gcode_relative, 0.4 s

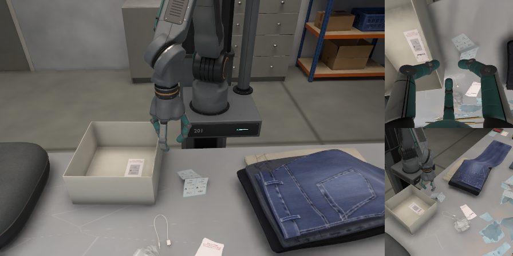R 427 -153 159, 0 -1 -100, 69 72 -1, 44, tips 0 -29 147, 26 15 146, -26 15 146. Camera 1075 -115 664, -81 4 -58, 4 100 0

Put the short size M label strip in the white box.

G91 G1 X17.3 Y53.0 Z-49.2 A0.0 B-0.3 C-16.4 S44.0
